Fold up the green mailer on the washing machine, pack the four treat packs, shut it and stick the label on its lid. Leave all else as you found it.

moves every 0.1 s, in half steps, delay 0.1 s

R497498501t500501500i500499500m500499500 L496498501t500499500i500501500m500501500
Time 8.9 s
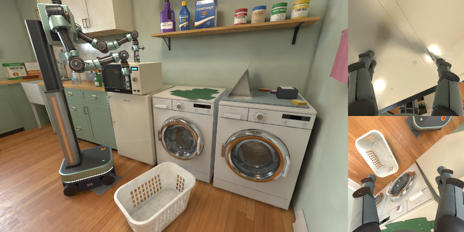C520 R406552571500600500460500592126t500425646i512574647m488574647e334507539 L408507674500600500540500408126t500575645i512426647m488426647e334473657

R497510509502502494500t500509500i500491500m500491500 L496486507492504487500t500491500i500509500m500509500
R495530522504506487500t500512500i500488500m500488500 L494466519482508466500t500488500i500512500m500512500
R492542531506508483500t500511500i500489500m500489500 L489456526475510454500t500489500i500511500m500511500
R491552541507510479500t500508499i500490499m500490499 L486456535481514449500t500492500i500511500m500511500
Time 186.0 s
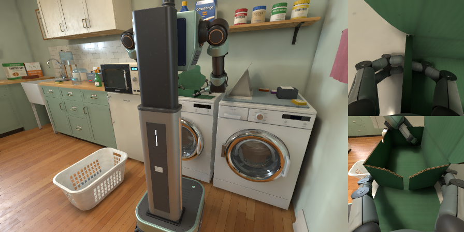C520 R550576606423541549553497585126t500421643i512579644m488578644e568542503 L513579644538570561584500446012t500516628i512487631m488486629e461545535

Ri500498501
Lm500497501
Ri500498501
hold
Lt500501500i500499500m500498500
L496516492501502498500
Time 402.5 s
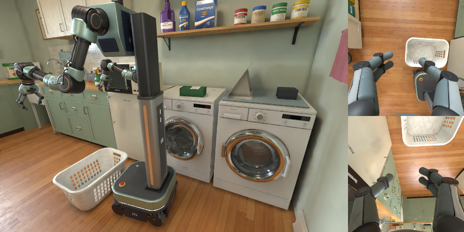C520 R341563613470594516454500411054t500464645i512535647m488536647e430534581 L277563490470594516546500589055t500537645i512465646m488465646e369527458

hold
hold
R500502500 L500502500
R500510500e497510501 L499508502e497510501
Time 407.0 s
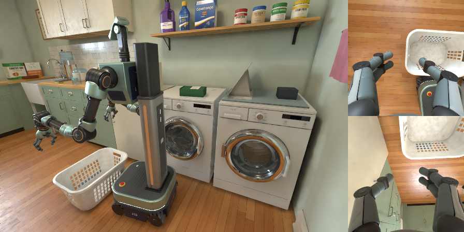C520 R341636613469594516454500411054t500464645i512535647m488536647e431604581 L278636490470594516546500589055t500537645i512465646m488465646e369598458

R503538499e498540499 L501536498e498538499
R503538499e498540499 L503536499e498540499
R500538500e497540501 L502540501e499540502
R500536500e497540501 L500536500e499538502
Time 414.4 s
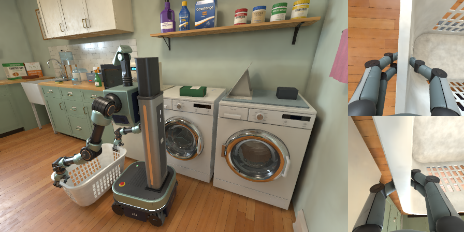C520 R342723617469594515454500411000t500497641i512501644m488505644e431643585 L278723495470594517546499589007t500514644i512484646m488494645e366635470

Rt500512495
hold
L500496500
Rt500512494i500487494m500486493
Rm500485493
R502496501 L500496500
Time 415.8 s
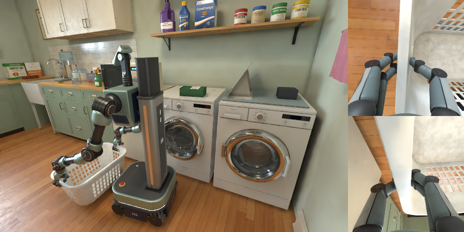C520 R341722617469594515454500411000t500498642i512501645m488505645e432643585 L278721495469594516546500589008t500514644i512484646m488494646e367636469

Rm500484492 L500496500 B505497522
B507497529
Rt500513493i500486493 B509496536
B511495543
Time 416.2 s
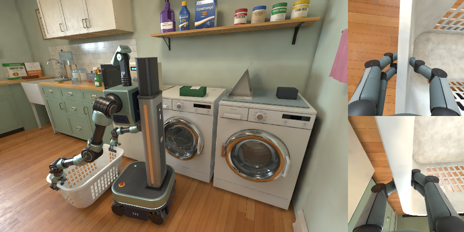C520 R332722612468594513461500408000t500498643i512501645m488505645e426643587 L278721485468594514539500592008t500514644i512484646m488494646e369636467

Li500519491 B512495549
R501494498502502501500 B513494556
B514494560
Rt500514493 B516493566
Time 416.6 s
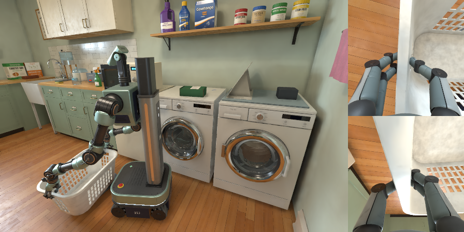C520 R315722598467594509476500403000t500498643i512501645m488505645e412643588 L281722465467594509524500597008t500514644i512484646m488494646e373636462

B517492570
B518492573
Rm500484491 B519492577
B520492579
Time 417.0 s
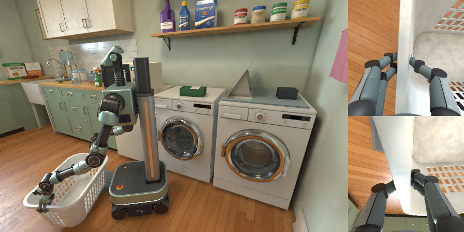C520 R294722576466594501497500400000t500498643i512501645m488505645e392643587 L290721438466594501502500600008t500514644i512484646m488494646e380636455

B520492583
Ri500486492 B520492582
B520492582
B521491583
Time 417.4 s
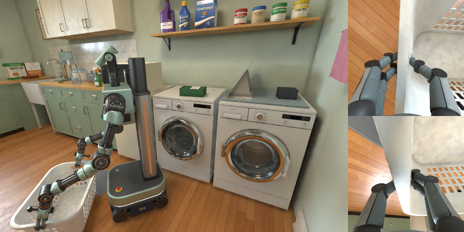C520 R277722545466594493522500402000t500498643i512501645m488504645e369643580 L307722411466594493478500597008t500514644i512484646m488494646e391636450

B521491583
B520492580
B519492578
R502494501500500500500 B518492576
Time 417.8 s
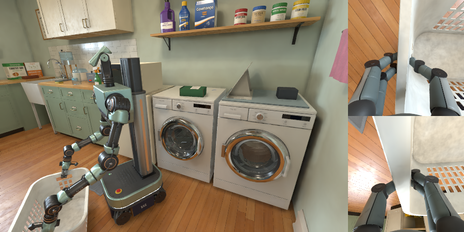C520 R268722511469594484545500411000t500498643i512501645m488504645e349643568 L330722388469594484454500589008t500514644i512484646m488494646e402636447

B517493571
Li500520491m500511495 B516493567
B515493561
B514494556
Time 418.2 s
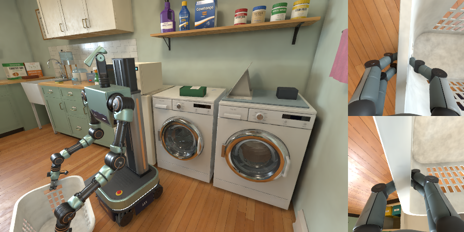C520 R267722481474594478564500423000t500498643i512501645m488504645e334643553 L355722375473594478436500577008t500514644i512484646m488494646e412636447

B512495551
B510495544
B509496538
L499494502498502499500 B508496531
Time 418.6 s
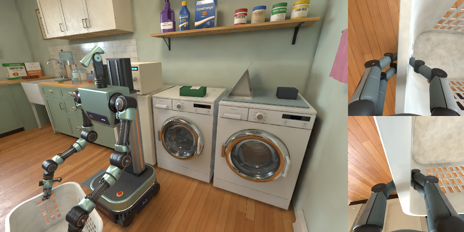C520 R271722461477594475574500433000t500498643i512501645m488504645e325643541 L373722368477594474425500567008t500514644i512484646m488494646e420636448

B506497524
L500496500498500499500 B504498516
B502499509
B500500504
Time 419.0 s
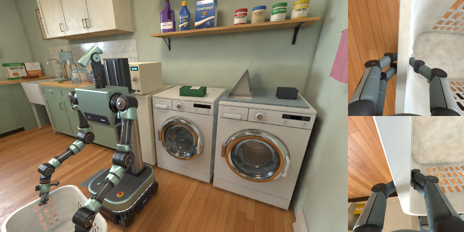C520 R273722451479594473579500438000t500498643i512501645m488504645e322643535 L381722366478594473421499562007t500514644i512484646m488494646e423636449

L501494503 B498499506
B497498513
B496497520
B494497527
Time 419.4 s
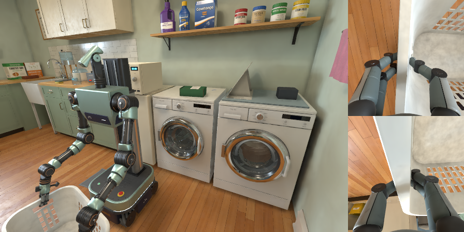C520 R275722449480594472580500441000t500498643i512501645m488504645e321643534 L386721367479594472420499559007t500514644i512484646m488494646e425636451

B492495534
B491494542
B490493547
B489493553
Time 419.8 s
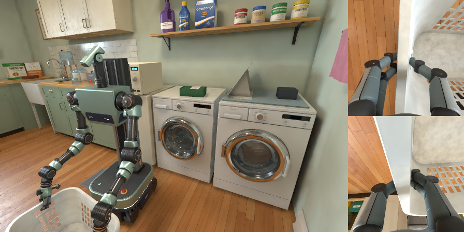C520 R284722442483594470587500450000t500498643i512501645m488504645e320643531 L403721372482594470414499550007t500514644i512484646m488494646e432636459

B487492560
B487491564
B486490567
Li500521490m500510496 B485489572
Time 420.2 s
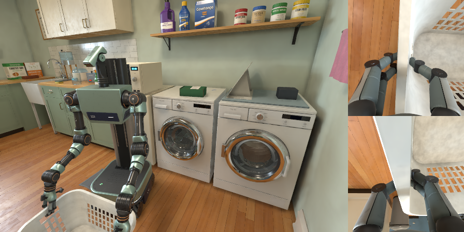C520 R300722431489594468594500467000t500498643i512501645m488504644e319643526 L430721385487594467406499533007t500514644i512484646m488494646e442636475

B484489574
B483488579
B483488581
B483488582
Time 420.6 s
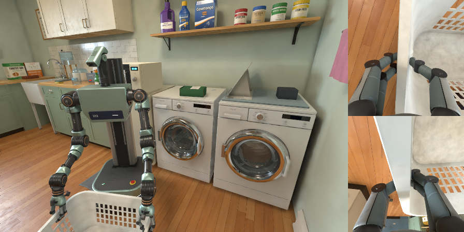C520 R323722422497594466599500490000t500498643i512501645m488504644e319643519 L459722407495594465401499510007t500514644i512484646m488494646e450636497

B483488582
B483488583
B483488582
B483488582
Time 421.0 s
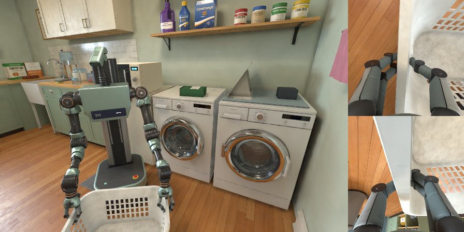C520 R349722419505594466599500515000t500498643i512501645m488504644e321643511 L485722439504594465401499485007t500514644i512484646m488494646e453636523

B483488580
L500494500500500500500 B483489577
B484489575
B485490570
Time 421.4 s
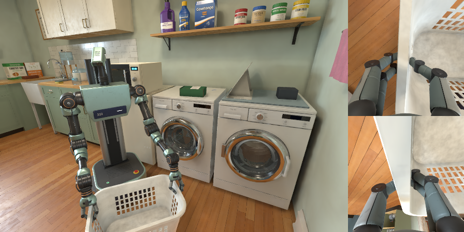C520 R374722422513594469592500538000t500498643i512501645m488504644e325643505 L501722475512594467408498461007t500514644i512485646m488494646e450636549

B486490567
B487491563
B488492559
B489493551
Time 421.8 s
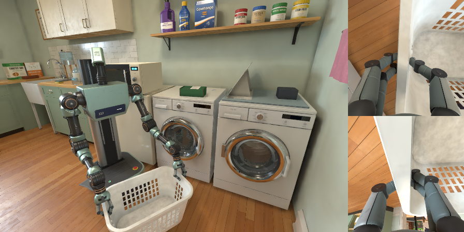C520 R393722429519594472583500556000t500498643i512501645m488504644e329643501 L508721506518594470417498444007t500514644i512485646m488494646e443636569

B490493545
B491494539
B493496533
B495497526
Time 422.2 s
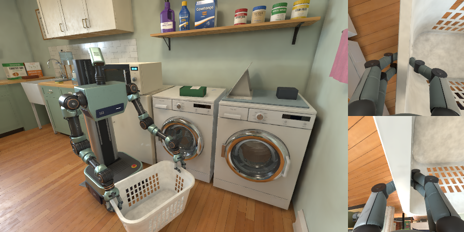C520 R405722436523594475574500567000t500498643i512501645m488504644e332643498 L508721527522594473426498433007t500514644i512485646m488494646e435636582

B496498519
B497498511
hold
hold
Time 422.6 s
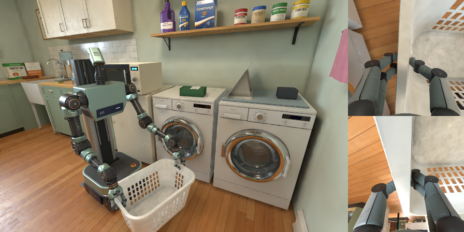C520 R410722439524594476571500570000t500498643i512501645m488504644e334643497 L508721536523594474429498430007t500514644i512485646m488494646e431636588

hold
hold
L497494501503500497500
hold
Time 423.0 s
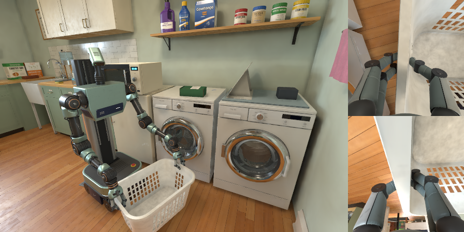C520 R409722439524594476571500570000t500498643i512501645m488504644e333643497 L508721535523594474429498430007t500514644i512485646m488494646e431636588

hold
L500496500
hold
hold
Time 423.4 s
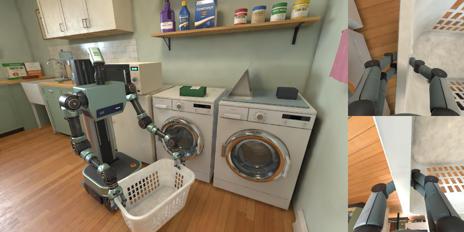C520 R409722439524594476571500570000t500498643i512501645m488504644e333643497 L508722535524594475429499429007t500514644i512485646m488494646e430636587

R499506516500502500500 L502508513501502498500
R499520529 L504522525
R497530533500502500500m500484491 L506530527503502499500i500521489m500509496
R497532527498504499500 L504532520503504497500
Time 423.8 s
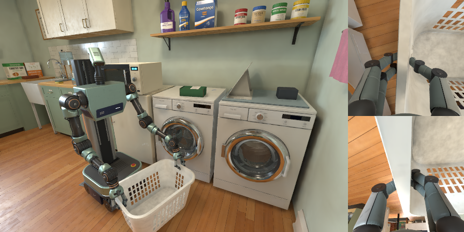C520 R409725443524594476572500570000t500498643i512501645m488504644e334643499 L508725538523594474429498430007t500514644i512485646m488494646e432635588

R497534516 L502534513503502497500
R498534506500500500500t500510495i500489495m500487494 L503534505t500486494i500517493m500507498
R500522500t500503498i500496498m500496498 L501520503t500495498i500506498m500502499
Rt500499500i500501500m500501500 Lt500501500i500499500m500499500
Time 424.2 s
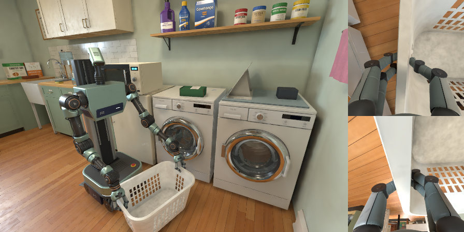C520 R409734446524594476572500569000t500498643i512501645m488505645e336643500 L509734541523594475428499431008t500514644i512484646m488493646e437632585

Rt500498500i500502500m500502500 L499496502t500502500i500498500m500498500
Rt500497500i500503500m500502500 Lt500503500i500497500m500497500
Rt500496500i500504500m500502499 L498494499500500500500t500503500i500497500m500497500
Rt500485501i500513500m500512500 L498494499t500513500i500488499m500481499
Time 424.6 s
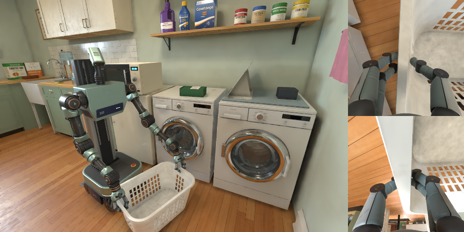C520 R409734445524594475572500569000t500494644i512504646m488509646e337643500 L509734541524594475428500431016t500518644i512480647m488489647e438632584

Rt500475501i500523501m500518500 Lt500521501i500479499m500472498
Rt500467499m500528499 Lt500516501i500485500
Rt500472498i500520501m500521500 Lt500508501i500494501m500488500
Rt500488499m500510500 Lt500501500m500498500
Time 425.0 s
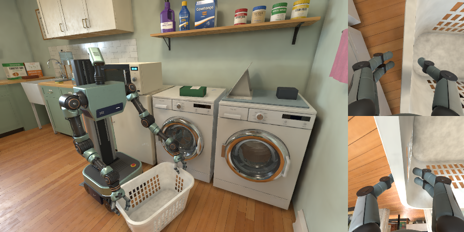C520 R409733445524594475572500569045t500465645i512524647m488530646e337643500 L509734541524594475428500431054t500535645i512464646m488465646e438632584

Rt500502501m500501501 Li500502500m500502501
Rt500508502
hold
hold
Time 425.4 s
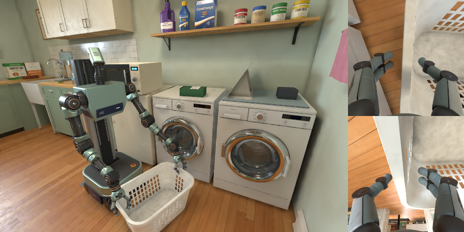C520 R409734445524594475572500569055t500462645i512534647m488535646e337643500 L509734541524594475428500431053t500535645i512466646m488465647e438632584

hold
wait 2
R500470500 L500468500
R500438500 L501438498
R499412502 L497412497
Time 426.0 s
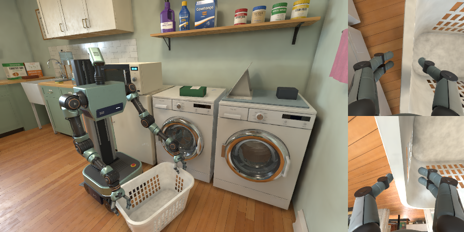C520 R409732445524594475572500569053t500464646i512534647m488535647e336643500 L509731541523594475428500431053t500535645i512466646m488466647e436633586

R497402501 L494400492
R498400499 L494396487
R501404498 L494402487
R500440500 L496440492
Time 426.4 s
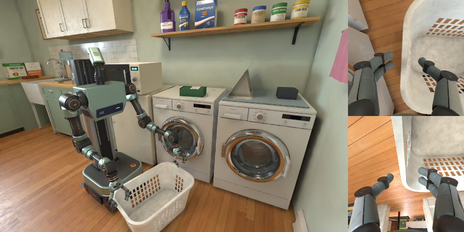C520 R409711445524594475572500569053t500464646i512534647m488535647e331643505 L508711539524594475428500431053t500535645i512466646m488466647e428638593

L499480497
R498498499
hold
hold
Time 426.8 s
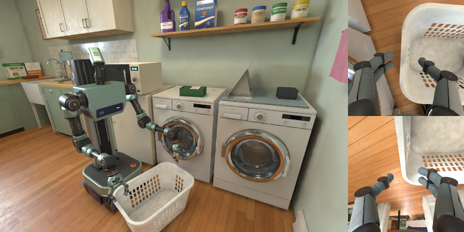C520 R409704445524594475572500569053t500464646i512534647m488535647e331643506 L508704538523594475428500431053t500535645i512466646m488466647e427638594

R500498500
hold
hold
hold
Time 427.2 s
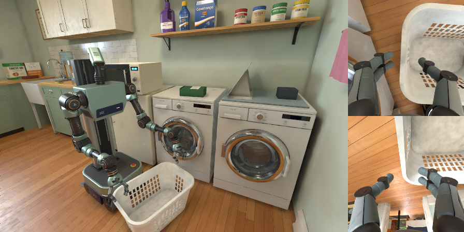C520 R409704445524594475572500569053t500464646i512534647m488535647e331643506 L508704538524594475428500431053t500535645i512466646m488466647e427638594

hold
hold
hold
hold
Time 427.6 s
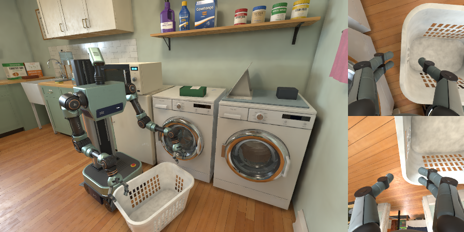C520 R409704445524594475572500569053t500464646i512534647m488535647e331643506 L508704538524594475428500431053t500535645i512466646m488466647e427638594

done
